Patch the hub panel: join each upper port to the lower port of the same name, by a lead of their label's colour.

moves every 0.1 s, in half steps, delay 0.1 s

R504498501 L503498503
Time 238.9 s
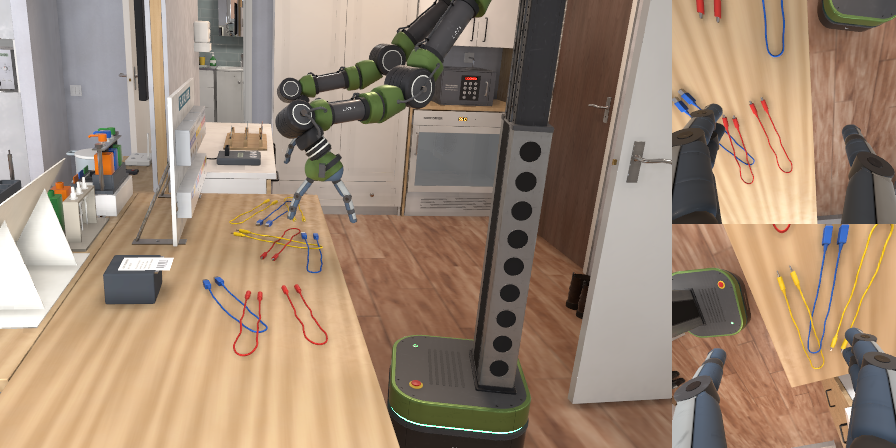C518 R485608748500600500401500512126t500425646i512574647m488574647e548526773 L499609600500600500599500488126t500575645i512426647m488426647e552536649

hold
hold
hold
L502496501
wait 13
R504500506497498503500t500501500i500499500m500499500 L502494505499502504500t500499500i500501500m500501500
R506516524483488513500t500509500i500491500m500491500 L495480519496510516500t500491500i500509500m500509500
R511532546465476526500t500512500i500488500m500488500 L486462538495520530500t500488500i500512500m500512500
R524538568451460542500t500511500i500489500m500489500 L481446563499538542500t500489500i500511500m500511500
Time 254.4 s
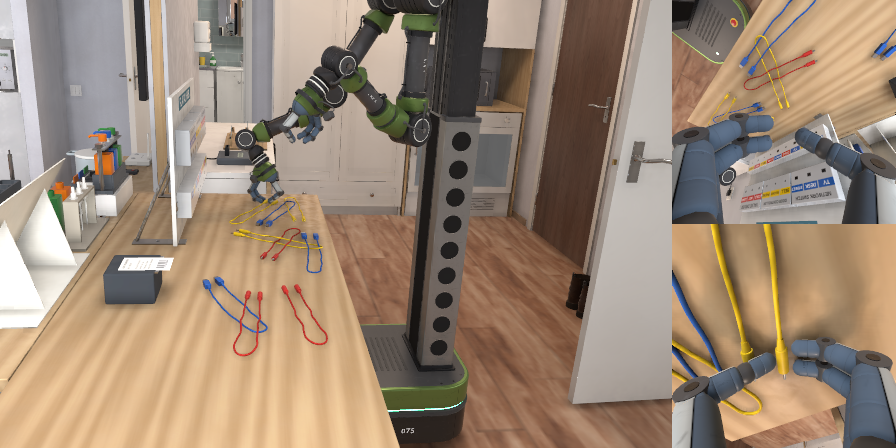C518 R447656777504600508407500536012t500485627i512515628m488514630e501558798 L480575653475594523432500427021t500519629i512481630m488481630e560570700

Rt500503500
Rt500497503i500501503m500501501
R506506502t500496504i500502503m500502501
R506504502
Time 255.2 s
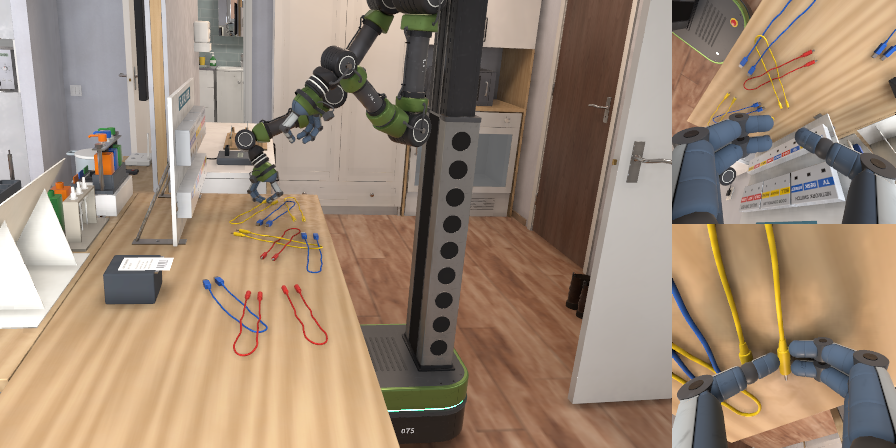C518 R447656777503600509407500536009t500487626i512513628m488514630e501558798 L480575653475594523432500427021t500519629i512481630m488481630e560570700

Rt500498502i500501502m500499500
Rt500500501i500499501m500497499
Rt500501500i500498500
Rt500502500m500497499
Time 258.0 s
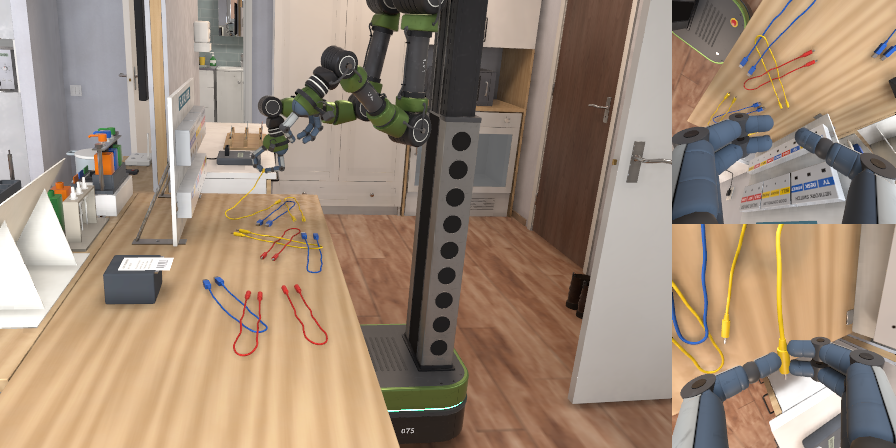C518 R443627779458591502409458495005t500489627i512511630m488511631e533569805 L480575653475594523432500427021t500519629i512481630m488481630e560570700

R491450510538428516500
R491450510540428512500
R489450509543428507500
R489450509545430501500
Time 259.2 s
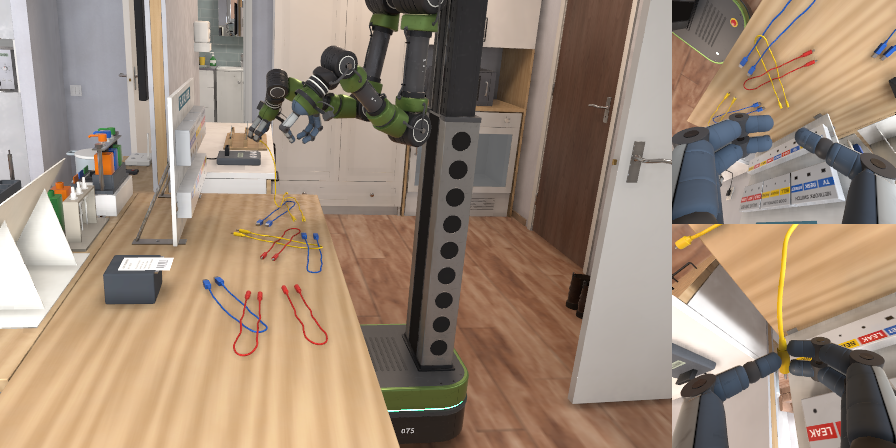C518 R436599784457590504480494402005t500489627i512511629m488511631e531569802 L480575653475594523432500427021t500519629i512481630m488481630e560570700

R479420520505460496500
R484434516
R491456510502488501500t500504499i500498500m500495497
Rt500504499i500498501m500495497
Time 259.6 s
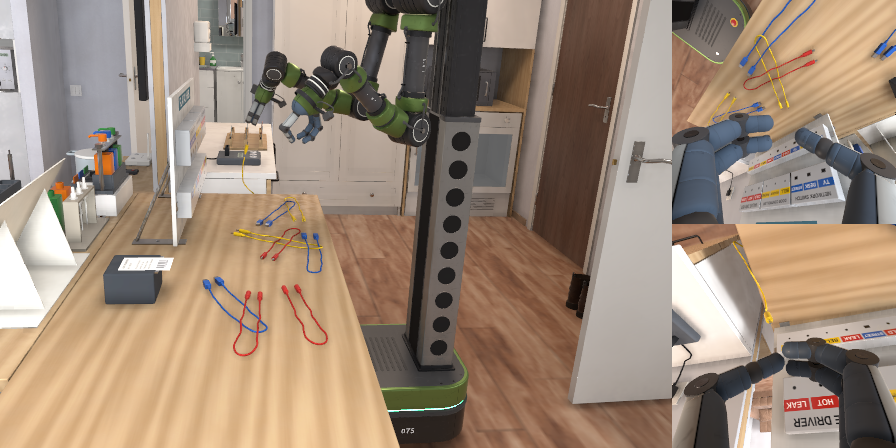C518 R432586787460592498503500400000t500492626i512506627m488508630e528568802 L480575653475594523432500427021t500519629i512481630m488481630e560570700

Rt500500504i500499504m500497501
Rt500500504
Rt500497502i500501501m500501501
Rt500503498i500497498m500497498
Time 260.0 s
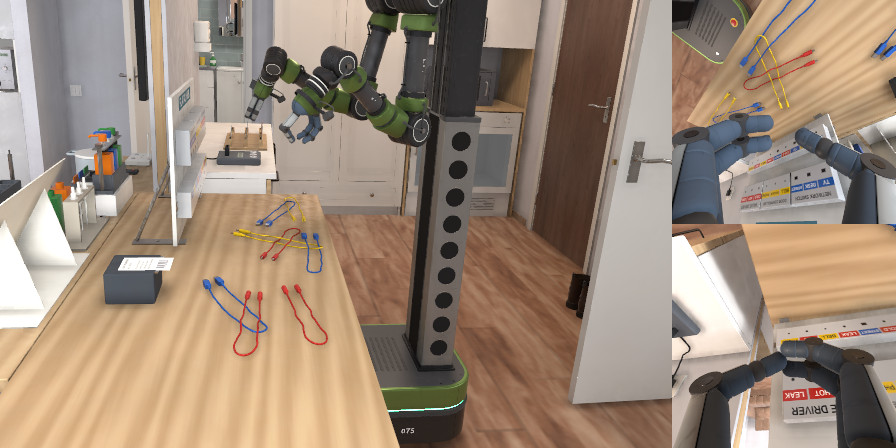C518 R431583787460592498505500400000t500494629i512506631m488505631e527568801 L480576653475594523432500427021t500519629i512481630m488481630e560570700

Rt500507495i500494496m500494496
Rt500509495i500493496m500493496
Rt500504499i500497499m500496499
Rt500499502i500501501m500500501
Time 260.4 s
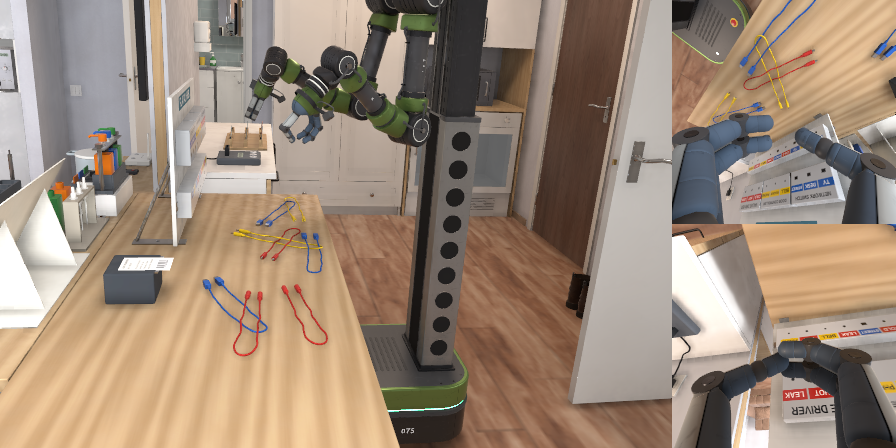C518 R431583787460592498505500400000t500496627i512503629m488503629e527568801 L480575653475594523432500427021t500519629i512481630m488481630e560570700

hold
hold
Ri500499500
hold
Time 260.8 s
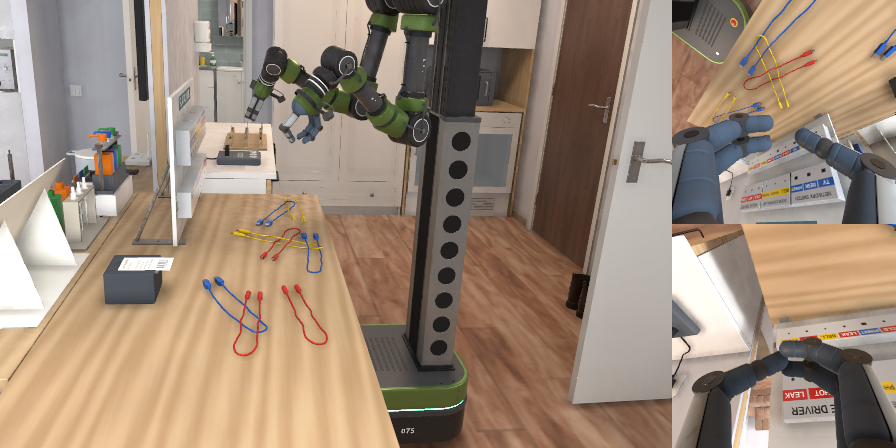C518 R431583787460592498505500400000t500495629i512504630m488504630e527568801 L480575653475594523432500427021t500519629i512481630m488481630e560570700

hold
hold
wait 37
R504498505
R517502518t500499500i500501500m500501500
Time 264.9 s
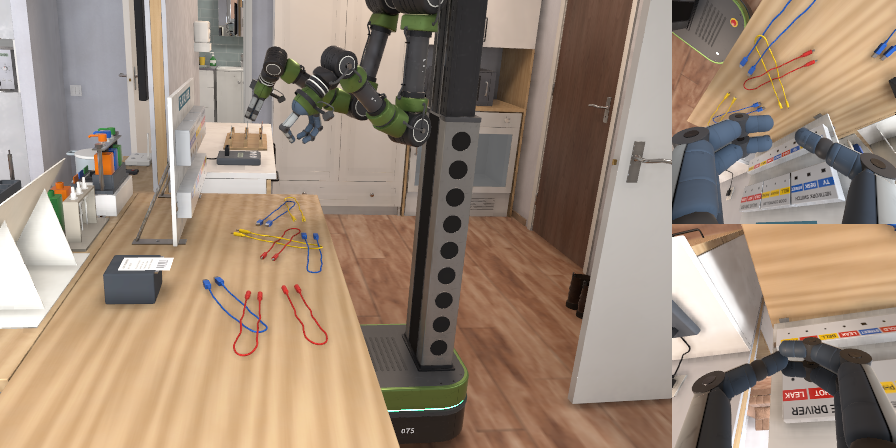C518 R431583787460592498505500400000t500495629i512504630m488504630e527568801 L480575653475594523432500427021t500519629i512481630m488481630e560570700

R533506537501500496500t500493500i500507500m500507500
R552510559501498488500t500487501i500512500m500513500
R565512575500496478500t500487501i500513500m500513500
R577516590502494468500
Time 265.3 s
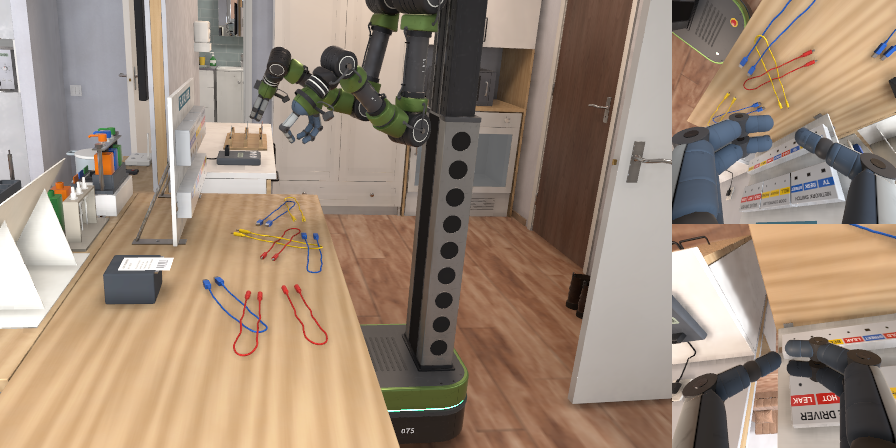C518 R438584795464593498506500400013t500484629i512514630m488514630e532569805 L480575653475594523432500427021t500519629i512481630m488481630e560570700

R584518600504492459500
R588520603505490457500
R587520600506488458500
R578518589506490466500
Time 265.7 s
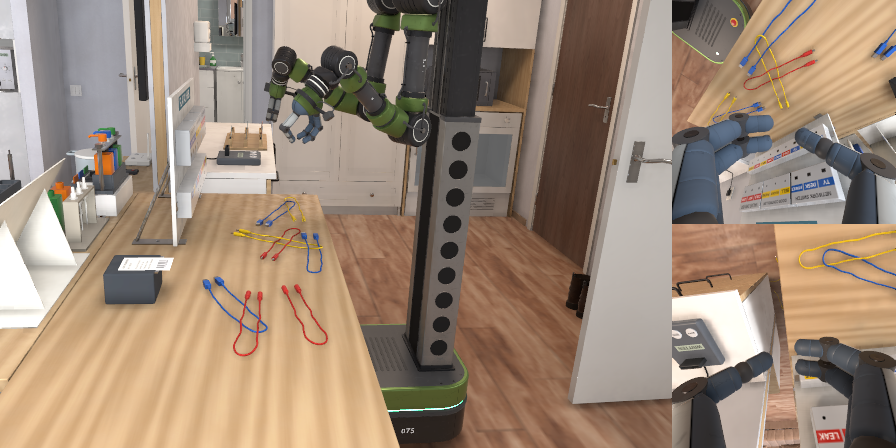C518 R449587809483599498510500401021t500480630i512519630m488518630e536570807 L480575653475594523432500427021t500519629i512481630m488481630e560570700

R568514577505494472500
R557512562503500481500
R544510549502502487500
R528506531500504493500
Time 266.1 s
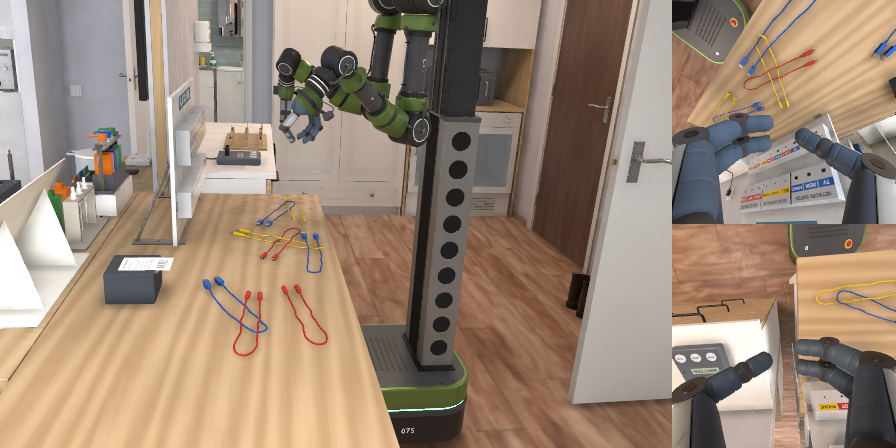C518 R460590821498600500513500401021t500480630i512519630m488518630e541570809 L480575653475594523432500427021t500519629i512481630m488481630e560570700

hold
hold
hold
hold
R503502502 L502502501
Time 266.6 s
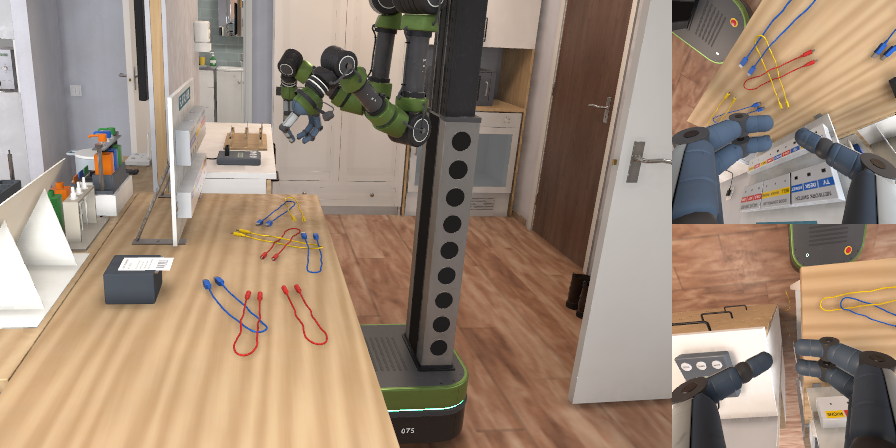C518 R462590823500600500512500401021t500480630i512519630m488518630e543570810 L480575653475594523432500427021t500519629i512481630m488481630e560570700

R503512502e500514500 L502512501e500514500
R502528501e500530500 L502528501e500530500
R503546499e500546500 L503546499e500546500
R503562499e503554499 L503560499e503554502
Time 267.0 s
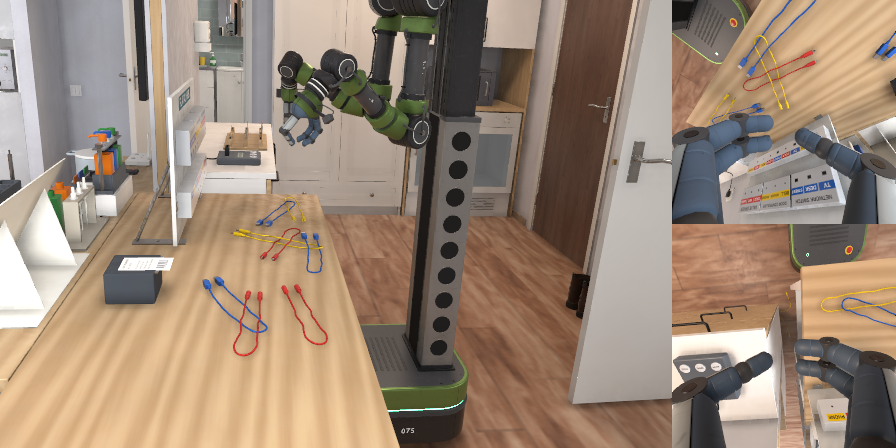C518 R463594823500600500512500401021t500480630i512519630m488518630e543574810 L480579653475594523432500427021t500519629i512481630m488481630e560574701

R502564501e504558501 L502564501e505556503
R502564501e503556499 L502564501e505556503
R502556501e500556500 L502556501e502556501
R502556501e500556500 L503556502e500556500
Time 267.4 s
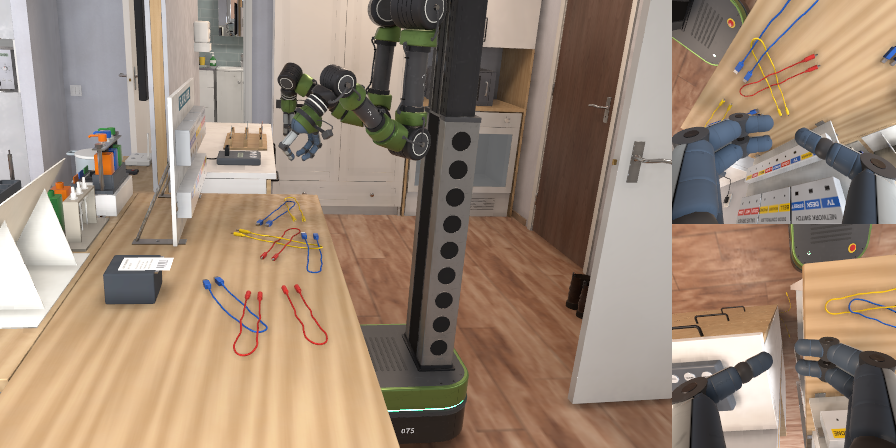C518 R463603823500600500512500401021t500480630i512519630m488518630e544580810 L479588653475594523432500427021t500519629i512481630m488481630e561580701

R502554501e498556499 L502554501e498556499
R502554501e498556499 L502554501e498556499
R502554501e498556499 L503554499e498556499
R503554499e500556500 L503554499e500556500
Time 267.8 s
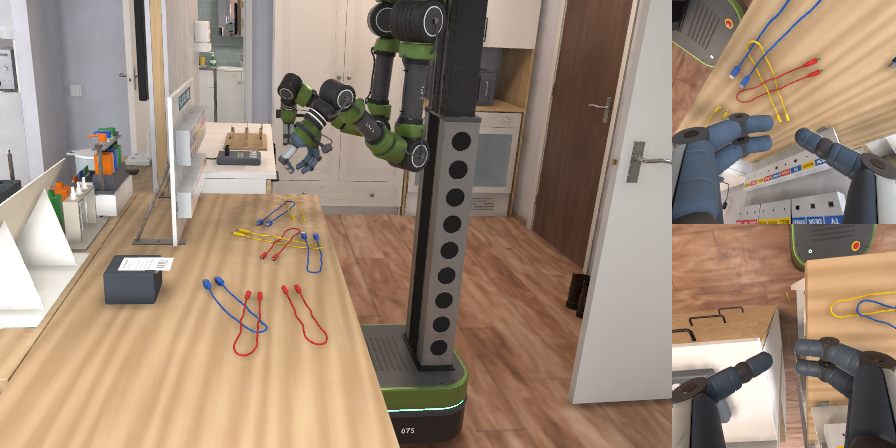C518 R463612824500600500512500401021t500480630i512519630m488518630e544589810 L480597653475594523432500427021t500519629i512481630m488481630e561589701

R503548499e497556501 L503548499e497556498
R503536499e493552500 L502536501e493552493
L502520501
hold
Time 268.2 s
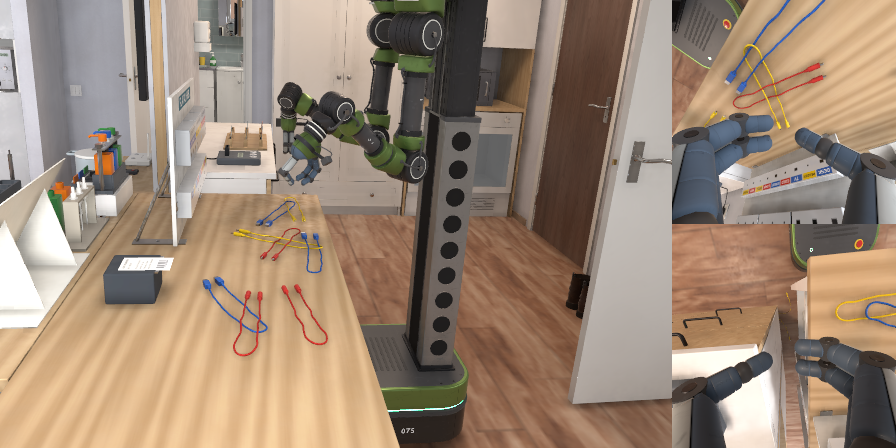C518 R463620823500600500512500401021t500480630i512519630m488518630e544598810 L480605653475594523432500427021t500519629i512481630m488481630e560598701

hold
R502502501
hold
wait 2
R507504476501494503500
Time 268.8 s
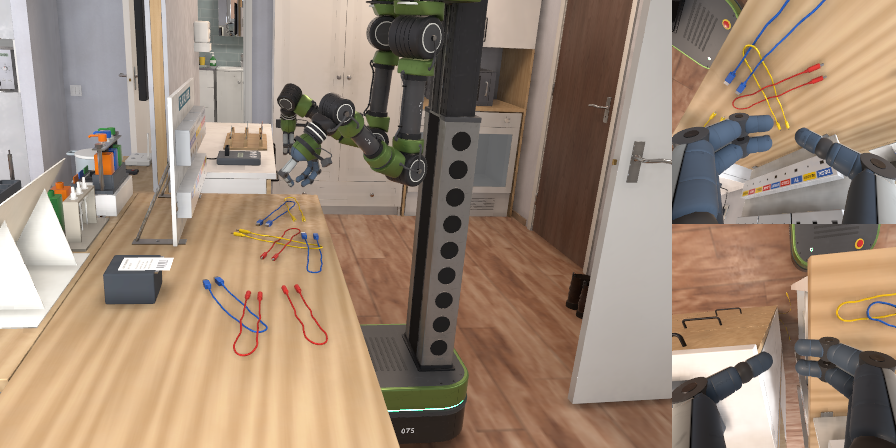C518 R463620823500600500512500401021t500480630i512519630m488518630e543600810 L480605653475594523432500427021t500519629i512481630m488481630e560600700

R514508447501488503500
R521512415501478503500
R527516393499466502500
R531520371497452501500
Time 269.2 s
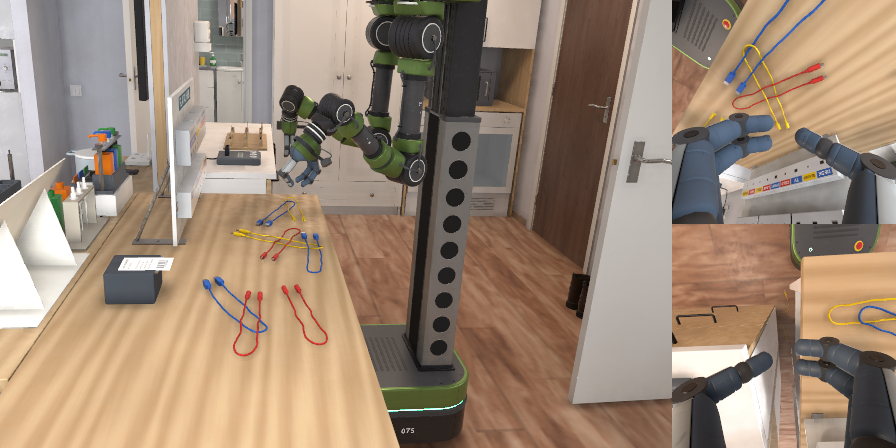C518 R464621817499600501517501402021t500480630i512519630m488518630e546600810 L480605653475594523432500427021t500519629i512481630m488481630e560600700

R533522358496436502500
R534522354495426504500
R535522355493418503500
R536522358493416503500
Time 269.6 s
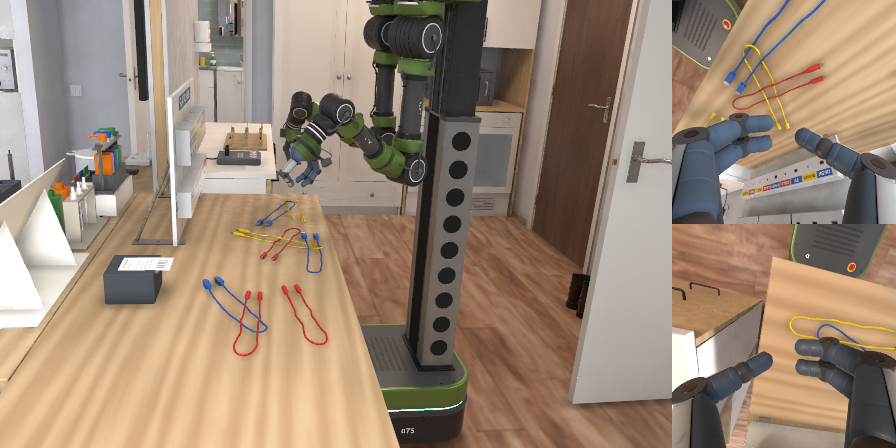C518 R468625796498600500546501411021t500480630i512519630m488518630e552600812 L480605653475594523432500427021t500519629i512481630m488481630e560600700

R535522359492414502500
R534522361492414502500
R532522360492414502500
R532524355492414502500
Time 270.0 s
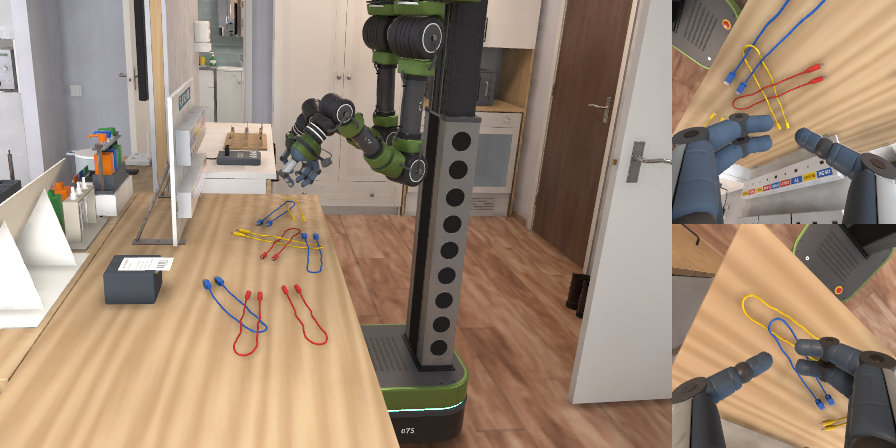C518 R474629770498600495584499446021t500480630i512519630m488518630e553600816 L480605653475594523432500427021t500519629i512481630m488481630e560600700

R534526354493416500500
R535530352493420500500
R533534358493430500500
R528546376494446498500
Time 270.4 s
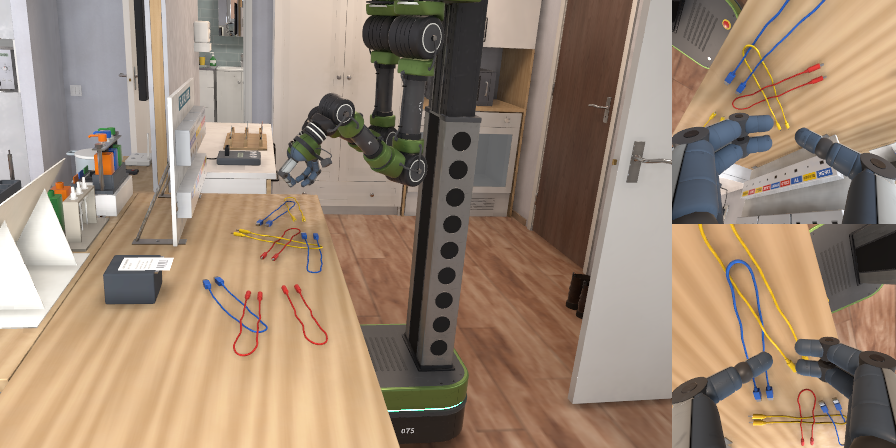C518 R478632750501600493599498483021t500480630i512519630m488518630e550600814 L480605653475594523432500427021t500519629i512481630m488481630e560600700

R522556404496460499500
R514558440496476499500
R507552468
R505538489
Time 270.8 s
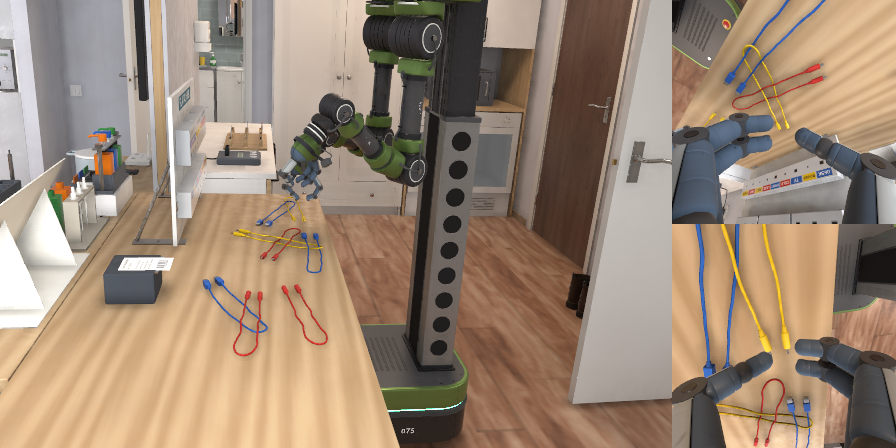C518 R482641733503600492600497509021t500480630i512519630m488518630e546600809 L480605653475594523432500427021t500519629i512481630m488481630e560600700

R502524497
hold
R502506501
hold
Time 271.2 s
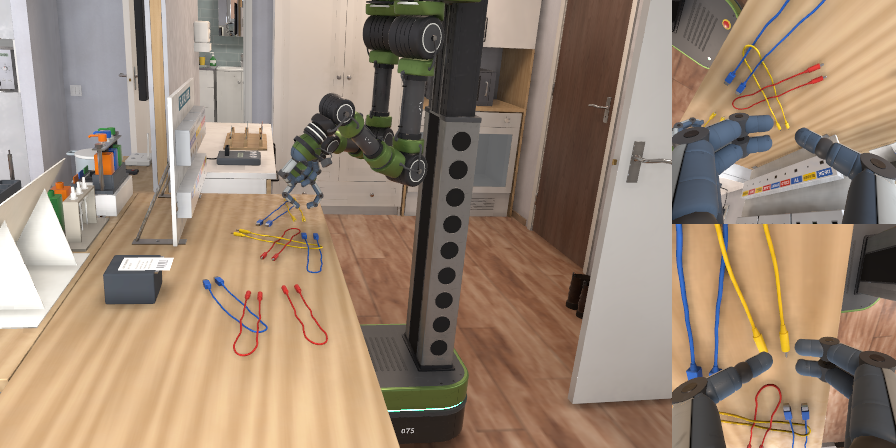C518 R483646731504599491599497511021t500480630i512519630m488518630e546600809 L480605653475594523432500427021t500519629i512481630m488481630e560600700

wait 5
R501498503
hold
hold
R506520502501498503500t500501499m500499500
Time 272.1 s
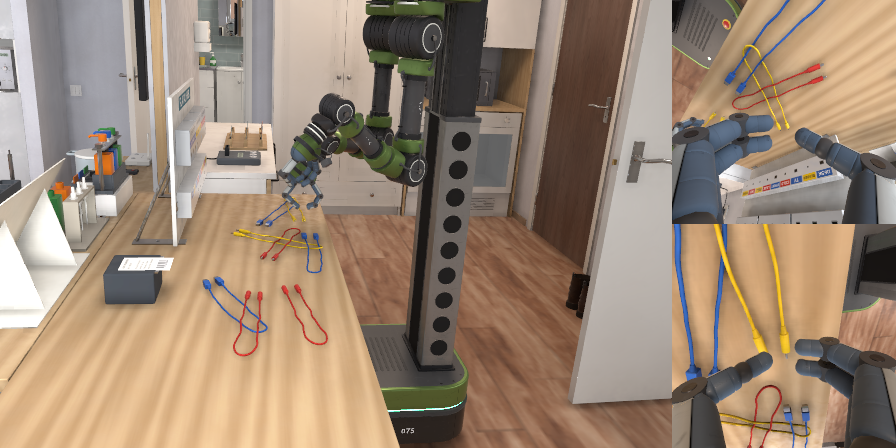C518 R483646732504599490599497510021t500480630i512519630m488518630e546600810 L480605653475594523432500427021t500519629i512481630m488481630e560600700

R510540500499496504500t500505498i500497499m500497499
R510550500499496504500t500501500i500499500m500499500
R506546499t500504498i500497499m500497499
R503536499t500501500i500499500m500499500
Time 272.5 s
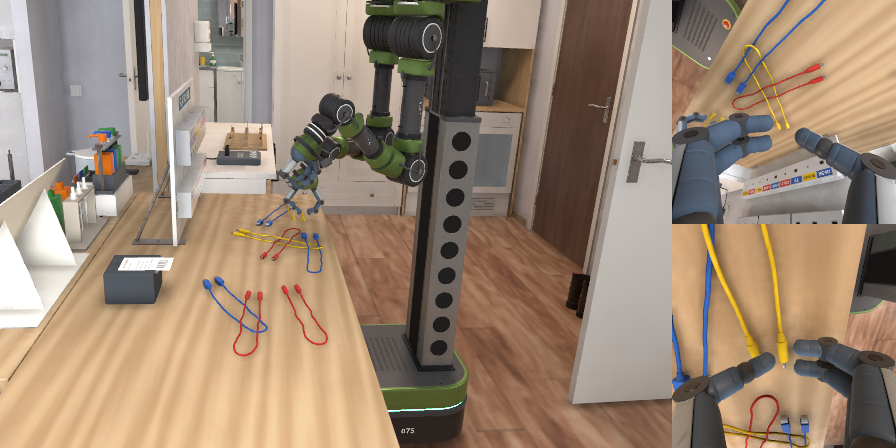C518 R483652731502600491599499512017t500483629i512517630m488517630e547600811 L480605653475594523432500427021t500519629i512481630m488481630e560600700

R502528501t500504498i500497499m500497499
R502518501499500502500t500499502i500500501m500501501
R502512501t500498502m500501501
hold
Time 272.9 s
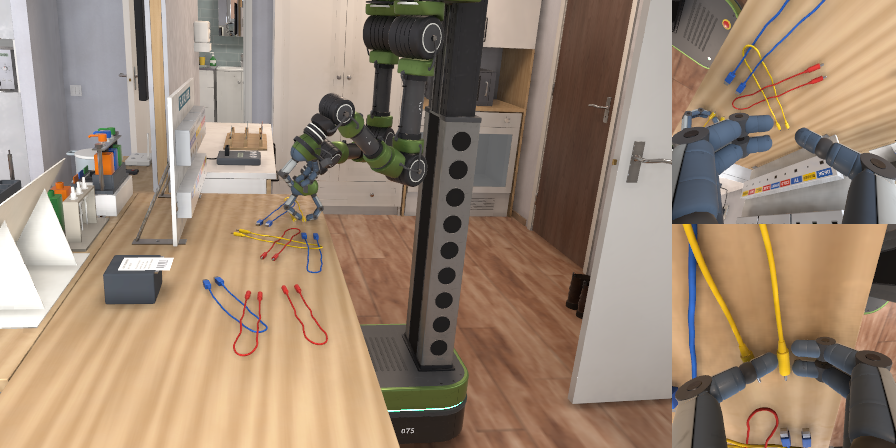C518 R483656731501600490599500512013t500485628i512516629m488516630e547600811 L480605653475594523432500427021t500519629i512481630m488481630e560600700

Rt500496502
Rt500496503i500501502
Rt500495503
Ri500502502
hold
Rt500494504i500502503
Ri500503503
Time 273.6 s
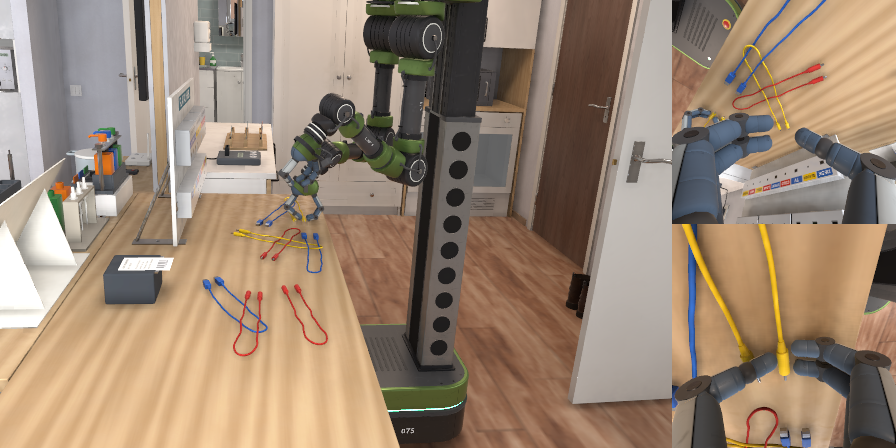C518 R483656731501600490599501512013t500485628i512515629m488516631e547600811 L480605653475594523432500427021t500519629i512481630m488481630e560600700

Rt500500503i500498502m500496500
Rt500503502i500496501m500495500
Rm500495500
Rt500504501i500495500m500495500
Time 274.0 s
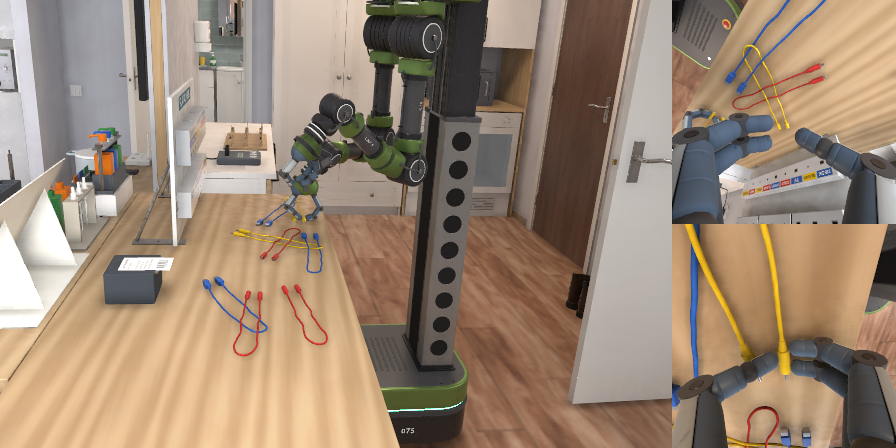C518 R483655731500600490599501512009t500486629i512513630m488513631e547600811 L480605653475594523432500427021t500519629i512481630m488481630e560600700

Rt500499500i500499500m500499499
Rt500501499i500499499m500498498
Rt500503498i500498499m500497498
Rt500505498i500498499
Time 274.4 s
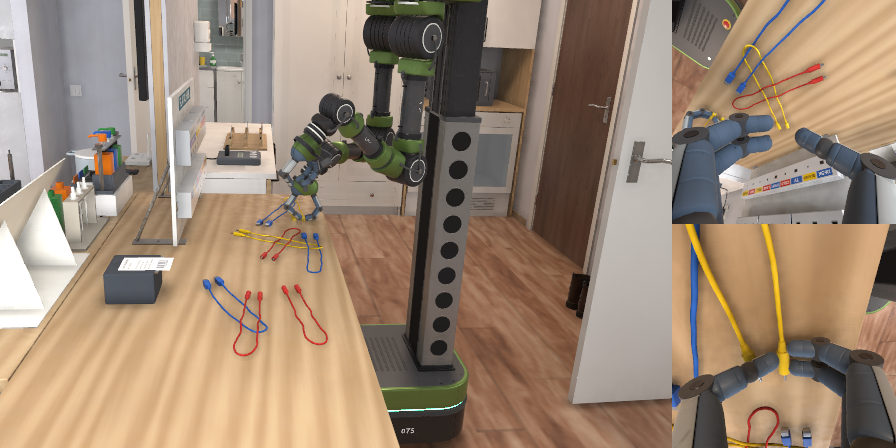C518 R483656731501600490599501512007t500487628i512511630m488511630e547600811 L480605653475594523432500427021t500519629i512481630m488481630e560600700

Rt500504499
R505498503
R505488503
R503478502
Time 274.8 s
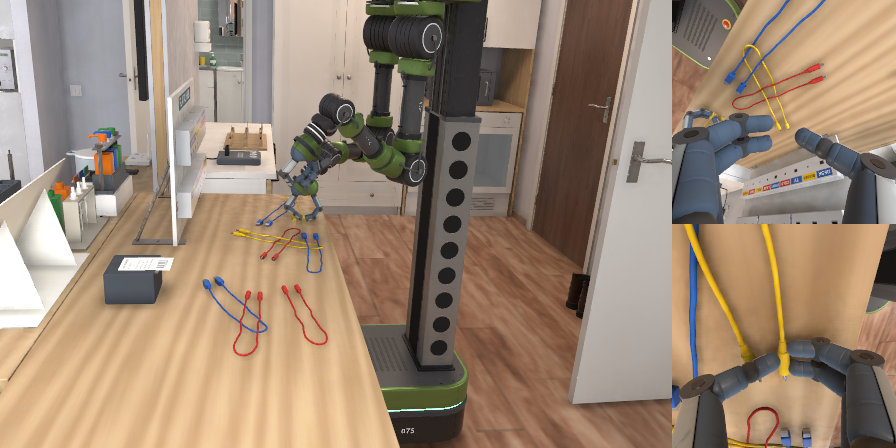C518 R483656731501600490599500512006t500488628i512511630m488511630e547600811 L480605653475594523432500427021t500519629i512481630m488481630e560600700

R502470501
R502464501t500502500
R502462501
R502466501t500502499
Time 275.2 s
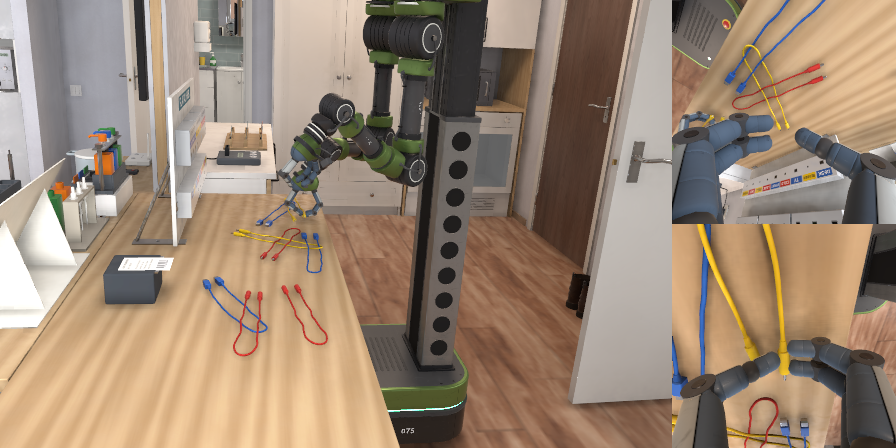C518 R483651731501600490599500512007t500488629i512512630m488511630e547600811 L480605653475594523432500427021t500519629i512481630m488481630e560600700

R502470501t500503498
R502476501
R502482501
hold
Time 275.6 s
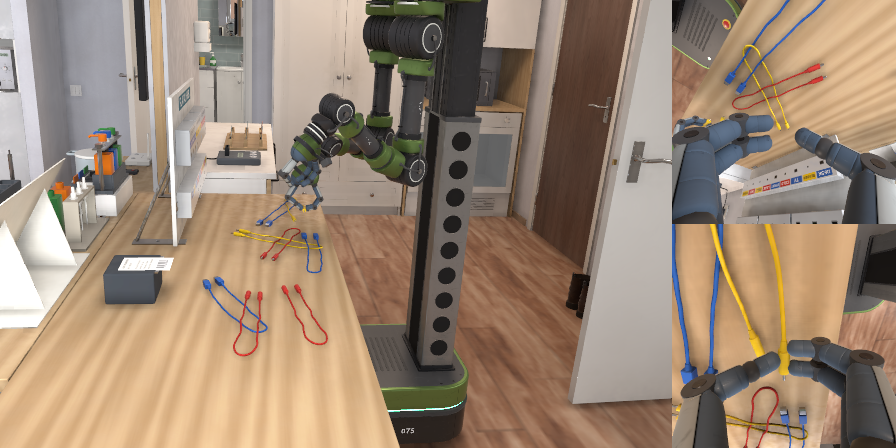C518 R484647731501600490599500512006t500488629i512512630m488511630e547600811 L480605653475594523432500427021t500519629i512481630m488481630e560600700

hold
hold
hold
R482482509500504500500t500505498i500496499m500496499
R459464521500512500500t500506497i500495498m500496498
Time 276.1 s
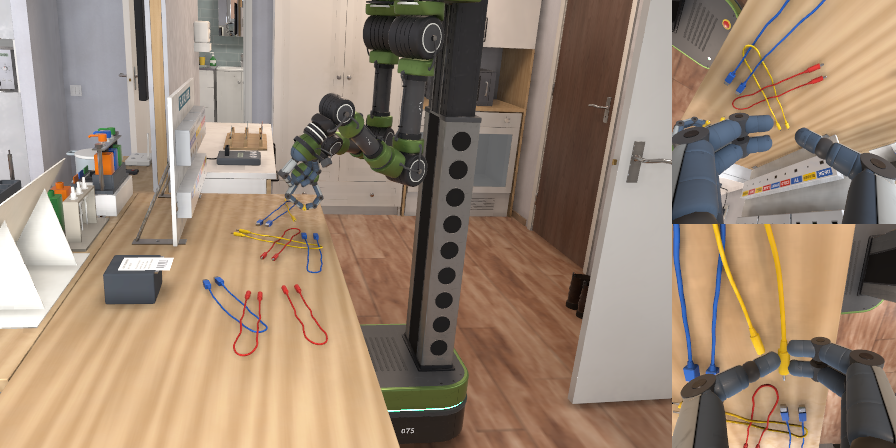C518 R483646731501600490599500512006t500488628i512512630m488511630e547600811 L480605653475594523432500427021t500519629i512481630m488481630e560600700

R430448532502530501500
R412442542502550501500m500495498
R398444547503568499500i500495498
R393450551503580499500t500506497
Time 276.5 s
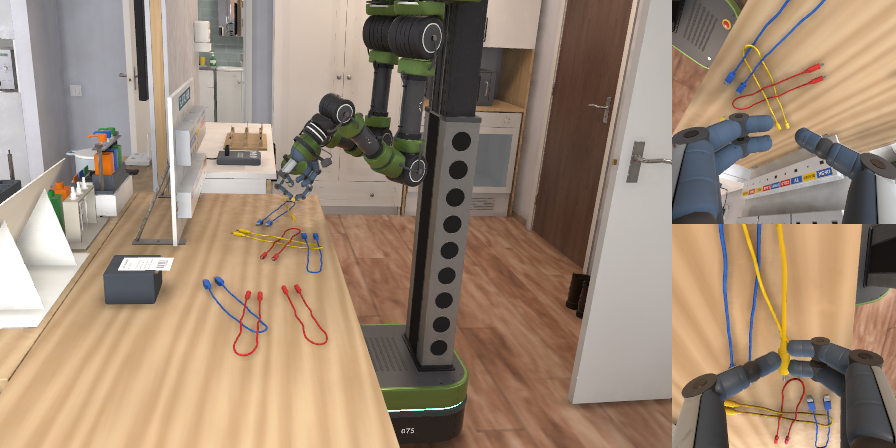C518 R470637737499600491599500490005t500489628i512511630m488510630e542600805 L480605653475594523432500427021t500519629i512481630m488481630e560600700

R393460551504586501500t500507496i500494497m500494497
R394468549504588501500i500493497
R395474548504588501500t500508495i500493496m500493496
R395476548503590499500
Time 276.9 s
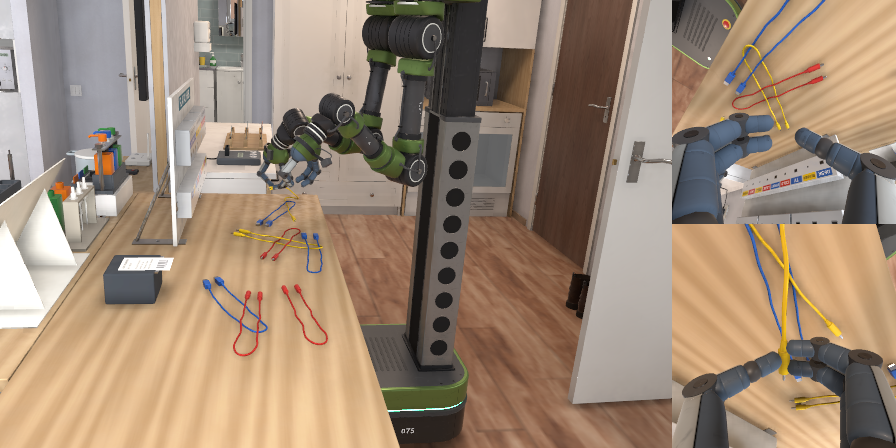C518 R455632744496600493587500450004t500489628i512511630m488510631e534599798 L480605653475594523432500427021t500519629i512481630m488481630e560600700

R393478548503590499500t500507497i500494497m500494497
R389480550503588499500t500507496i500493496
R379482551502584501500t500505497i500495497m500495497
R373484549499578502500t500506497i500494497
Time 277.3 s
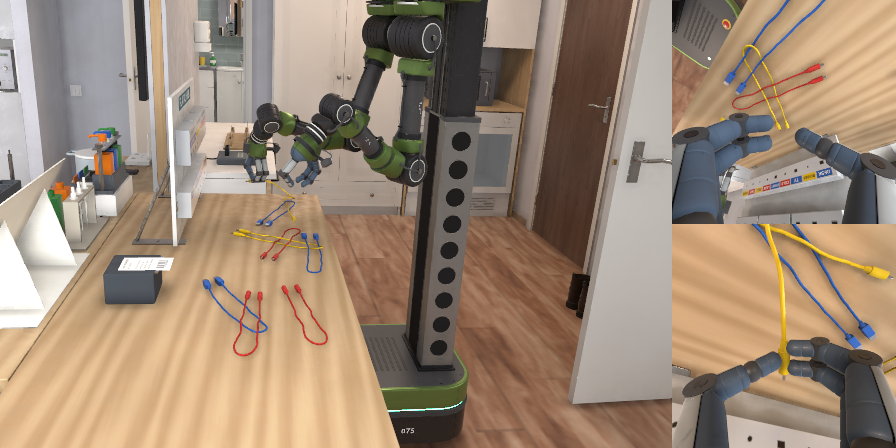C518 R438629751495600496553500415004t500489628i512511630m488510631e520594789 L480605653475594523432500427021t500519629i512481630m488481630e560600700

R374490540500562500500t500505497
R383496530502544497500t500506497
R405500516t500507496i500493496m500494496
R431502506t500508495m500493496
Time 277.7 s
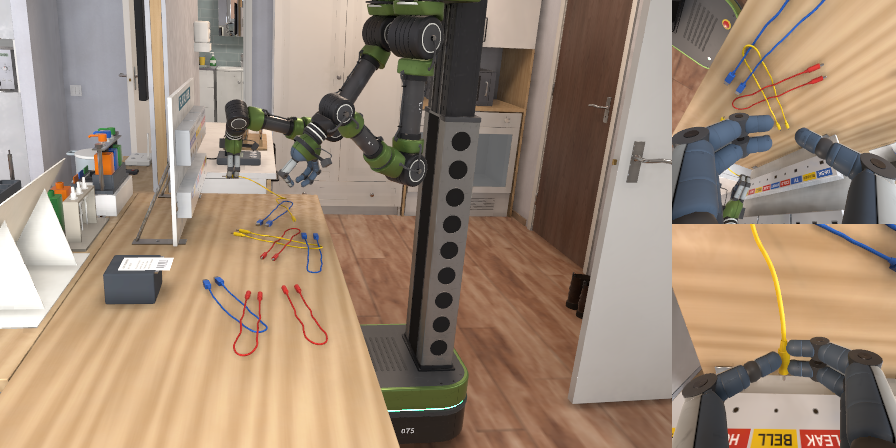C518 R416628757495600499522500402004t500489628i512511630m488510630e498582783 L479605653475594523432500427021t500519629i512481630m488481630e560600700

R456502501
R476502500t500508496i500492496
R487500501t500505498i500494497m500495497
hold
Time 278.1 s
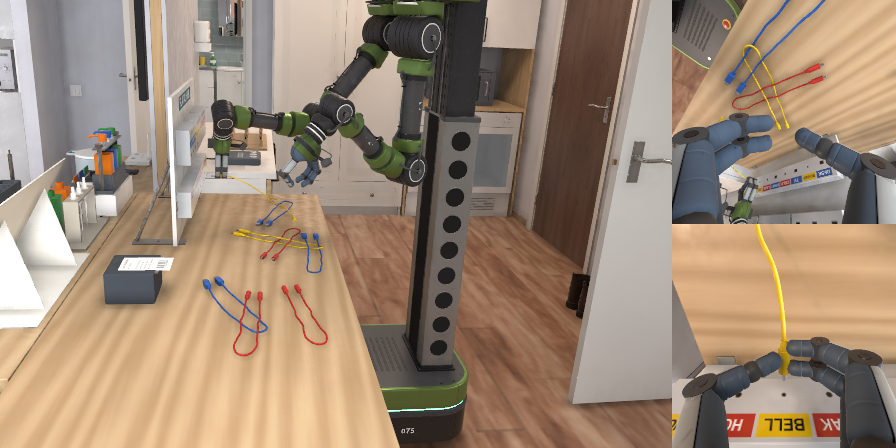C518 R410629757495600499520500402004t500489628i512511630m488510630e493578781 L480605653475594523432500427021t500519629i512481630m488481630e560600700

R499498502
hold
hold
R497496501500502500500
R490496500
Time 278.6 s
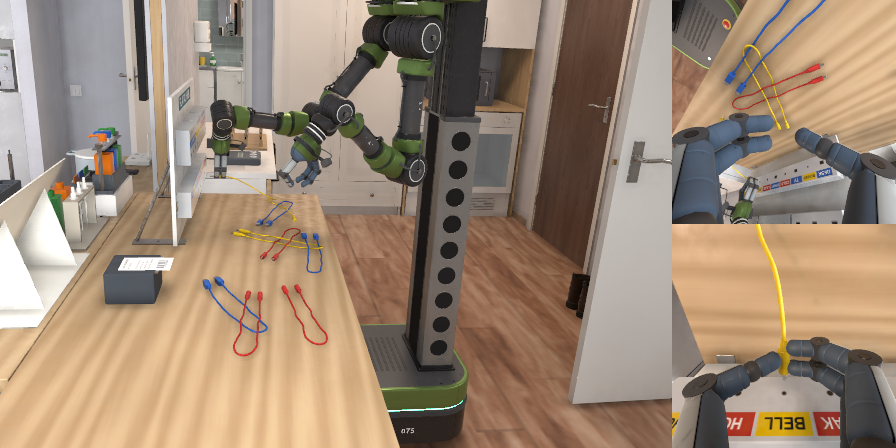C518 R410629757495600499520500402005t500489629i512511630m488510630e492578781 L480605653475594523432500427021t500519629i512481630m488481630e560600700

R484496499
R481496499
R484496499499502502500
R484494499
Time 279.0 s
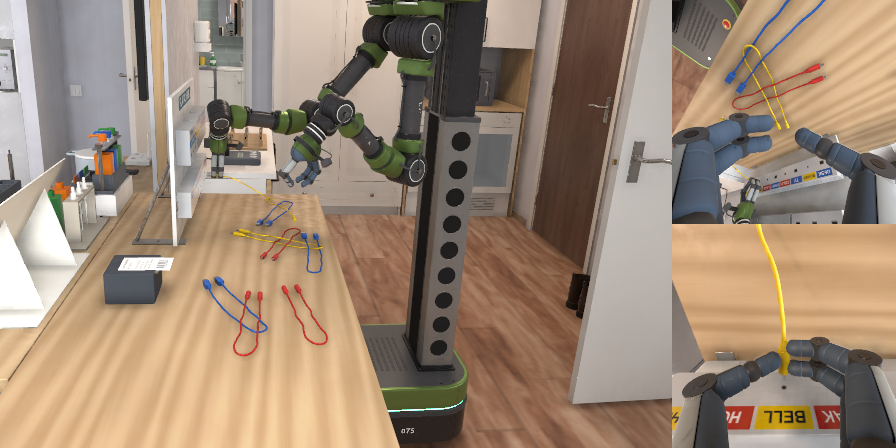C518 R407629757495600499519500402005t500489629i512511630m488510630e490576780 L480605653475594523432500427021t500519629i512481630m488481630e560600700

R486498500
R489500502
R492504502
R494504501
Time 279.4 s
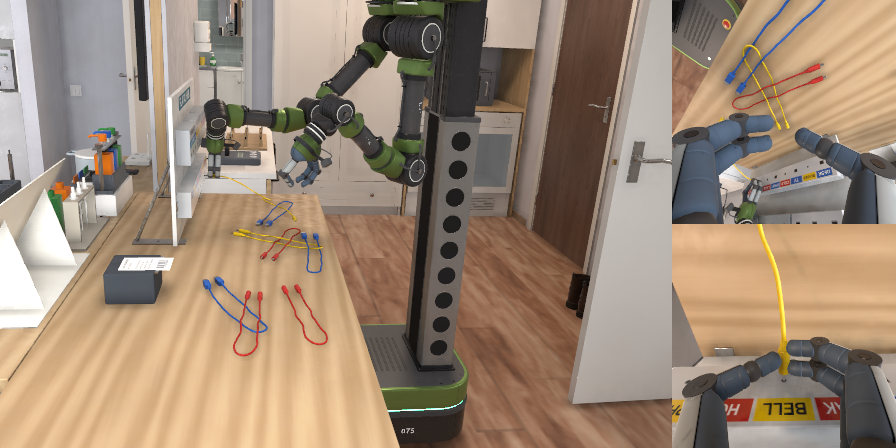C518 R405629756495600499519500402005t500489629i512511630m488510630e488573779 L480605653475594523432500427021t500519629i512481630m488481630e560600700

R494504501
hold
R497500501
R497498501
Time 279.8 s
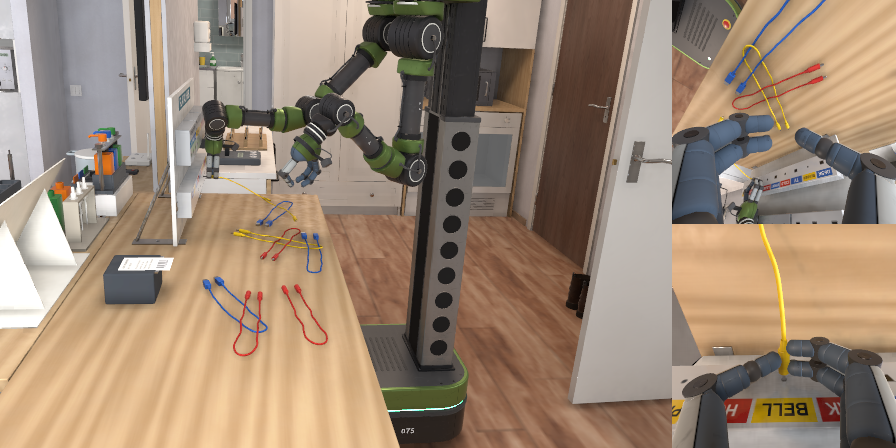C518 R404629756495600499519500402005t500489629i512511631m488510630e487572779 L480605653475594523432500427021t500519629i512481630m488481630e560600700

R493496500499500502500
R492496502
R492496502498500503500t500506496i500493496
Rt500507496m500494497
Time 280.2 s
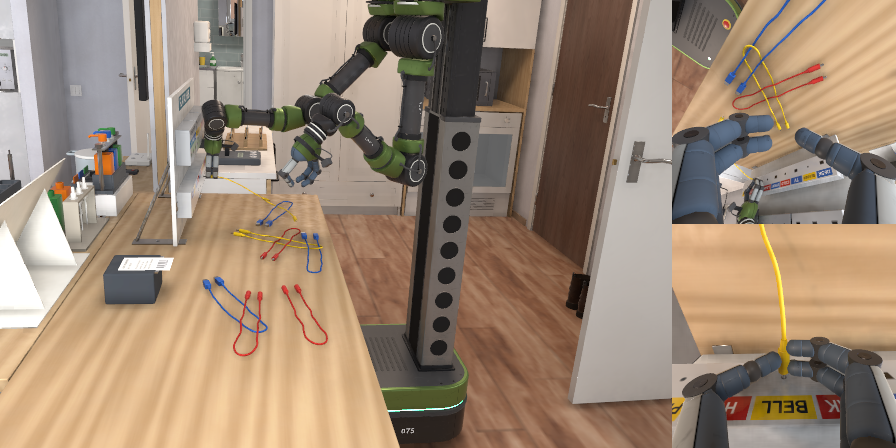C518 R403629756494600499519500402005t500489629i512511631m488510630e486572779 L480605653475594523432500427021t500519629i512481630m488481630e560600700

Rt500508495i500492495
Rm500493497
hold
Rt500507496
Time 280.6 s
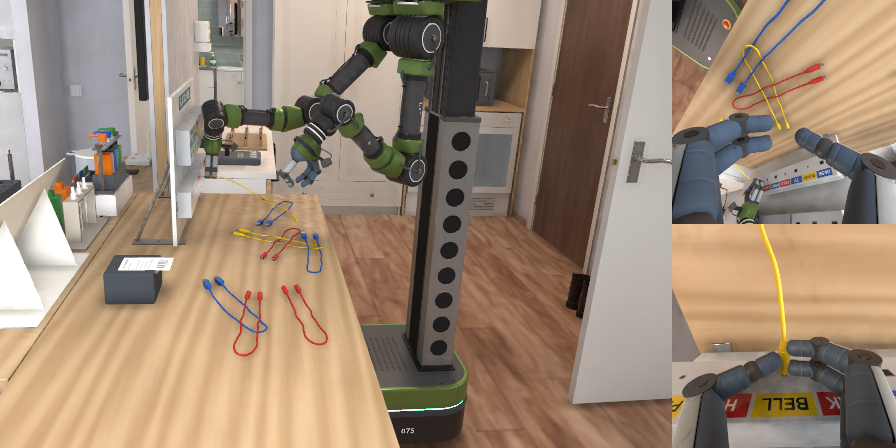C518 R402629756493600498519499402004t500489628i512511630m488510631e486572779 L480605653475594523432500427021t500519629i512481630m488481630e560600700

hold
hold
R493498500501500503500t500513491i500488492m500489493
R484498499500500507500t500520485i500482488m500483489
R477498499t500520484i500481487m500482488
